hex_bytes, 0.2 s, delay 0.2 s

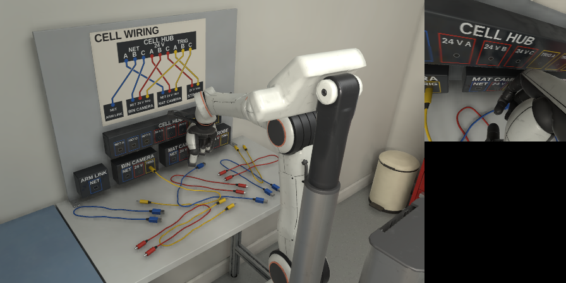R -71 712 1149, -13 97 -21, -7 20 98, 8, tips 24 46 154, 25 88 156, 9 61 105, -14 57 94, -31 56 84. Base. Camera 772, 1 47 88, 100 -1 0

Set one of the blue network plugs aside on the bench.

7E38248CA800800800F15800800800800800800800800800800800800800800800800800800
